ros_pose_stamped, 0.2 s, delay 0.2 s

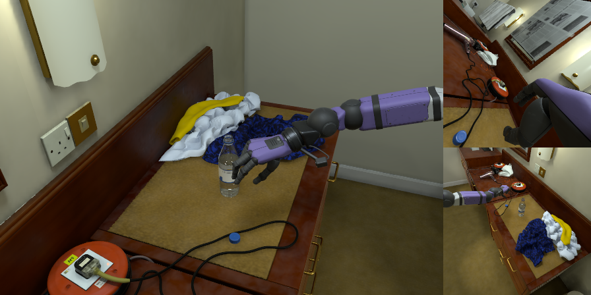R 575 -151 198, 48 -13 -87, 87 19 46, 50, tips 15 15 122, 23 80 123, 6 80 123, -8 31 79, -18 32 70. Base. Camera 798 565 823, -18 -80 -57, -97 24 -3
pose: {position: {x: 0.5748, y: -0.1514, z: 0.1980}, orientation: {x: 0.628, y: 0.734, z: 0.113, w: 0.232}}
gripper: {position: 0.0501}
thumb: {thumb_x: 0.0149, thumb_y: 0.0149, thumb_z: 0.1225}
index: {index_x: 0.0233, index_y: 0.0798, index_z: 0.1230}
middle: {middle_x: 0.0060, middle_y: 0.0803, middle_z: 0.1226}
ring: {ring_x: -0.0085, ring_y: 0.0312, ring_z: 0.0785}
little: {little_x: -0.0180, little_y: 0.0321, little_z: 0.0703}
base: {forward: 0.0000, left: 0.0000, turn_left: 0.000}

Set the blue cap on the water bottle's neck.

pose: {position: {x: 0.5750, y: -0.1514, z: 0.1587}, orientation: {x: 0.628, y: 0.734, z: 0.113, w: 0.233}}
gripper: {position: 0.0507}
thumb: {thumb_x: 0.0153, thumb_y: 0.0147, thumb_z: 0.1222}
index: {index_x: 0.0233, index_y: 0.0800, index_z: 0.1230}
middle: {middle_x: 0.0065, middle_y: 0.0802, middle_z: 0.1227}
ring: {ring_x: -0.0086, ring_y: 0.0310, ring_z: 0.0782}
little: {little_x: -0.0174, little_y: 0.0323, little_z: 0.0699}
